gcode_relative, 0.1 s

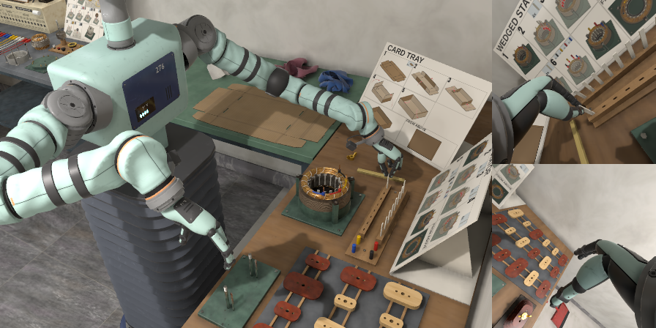R 458 -324 1166, 0 0 -100, 100 0 0, 81, tips 13 -10 103, 18 89 104, 3 90 105. L 590 367 879, 6 1 -100, -99 -9 -6, 0, tips 13 -33 104, 14 -44 106, 5 -37 59. Base. Camera 835 -728 1765, -45 65 -61, 85 52 -7

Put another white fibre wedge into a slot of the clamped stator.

T2 G91 G1 X-3.5 Y-2.8 Z13.6 A0.0 B0.0 C0.5 S0.0
